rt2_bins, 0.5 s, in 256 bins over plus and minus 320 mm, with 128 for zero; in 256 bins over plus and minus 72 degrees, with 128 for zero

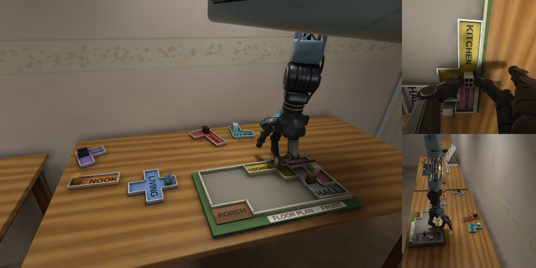R 556 -153 59, 6 1 -100, 100 -3 6, 15, tips 0 -21 175, 30 95 177, 0 18 177, -30 95 176. Camera -4 286 491, 85 -24 -47, -27 -96 1

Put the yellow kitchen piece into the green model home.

0 128 128 127 128 128 128 213 128 118 131 128 129 128 128 142 133 128 129 128
